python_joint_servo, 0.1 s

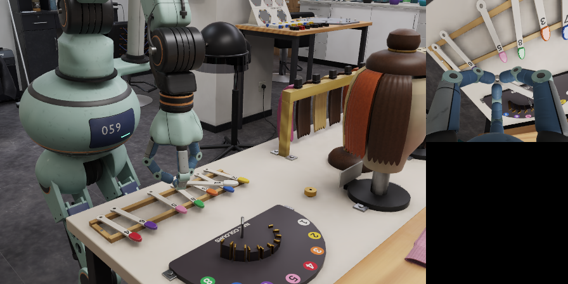R joints 17 38 101 2 36 -49, 462 -151 80, -3 -2 -100, 86 51 -3, 11, tips 0 -12 132, 12 6 133, -13 7 133. Torso joints 274. Base. Camera 995 -644 448, -62 70 -36, 75 67 1
arm.servo_j([0.288, 0.655, 1.757, 0.028, 0.622, -0.848])
arm.gripper.move(0.011)
arm.move_thumb(0.000, -0.012, 0.132)
arm.move_index(0.012, 0.006, 0.133)
arm.move_middle(-0.013, 0.007, 0.133)
torso.move(0.274)
base.move(0.000, 0.000, 0.000)

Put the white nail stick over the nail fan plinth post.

arm.servo_j([0.234, 0.744, 1.543, -0.007, 0.748, -1.019])
arm.gripper.move(0.000)
arm.move_thumb(0.000, -0.012, 0.131)
arm.move_index(0.007, 0.006, 0.130)
arm.move_middle(-0.008, 0.004, 0.129)
